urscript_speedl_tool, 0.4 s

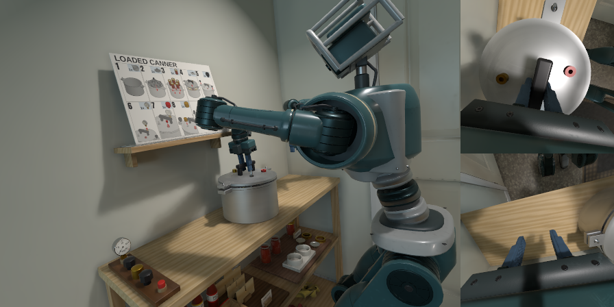R 304 163 1154, 1 100 -1, -67 0 -74, 50. L 47 198 987, 10 99 12, 74 1 -67, 24. Base. Camera 397, -2 13 99, 99 12 0

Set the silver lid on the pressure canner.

speedl(in_tool([0.000, 0.000, 0.000, 0.00, 0.00, 0.00]), a=5) # right
rq_move(139) # right
speedl(in_tool([-0.003, -0.001, 0.020, -0.02, 0.01, 0.00]), a=5) # left
rq_move(255) # left
set_base([0.000, 0.000, 0.000])
